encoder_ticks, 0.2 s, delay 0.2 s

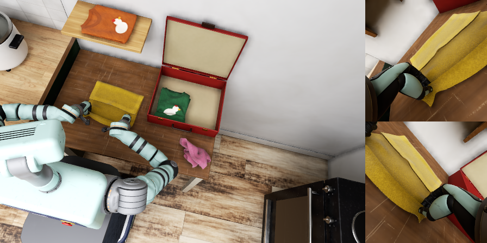R joints 35 28 -54 114 41 -109 102, 421 -66 822, 0 0 -100, 100 0 0, 1, tips 14 34 103, 16 48 104, 4 47 103. L joints 45 49 -66 119 45 -92 108, 434 144 822, 0 0 -100, -100 0 0, 0, tips 11 -35 102, 14 -48 104, 3 -47 104. Torso joints 270. Base. Camera -6 -322 2036, 40 -2 -92, 23 -97 12
2442,2366,1432,3346,2516,806,3213,1,14,34,103,16,48,104,4,47,103,2559,2609,1296,3398,2565,997,3276,0,11,-35,102,14,-48,104,3,-47,104,270,0,0,2048

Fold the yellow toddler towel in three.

2462,2356,1473,3355,2572,749,3208,0,16,58,90,17,30,96,4,41,100,2593,2620,1323,3402,2634,971,3262,0,16,-59,90,17,-30,96,4,-38,101,270,0,0,2048
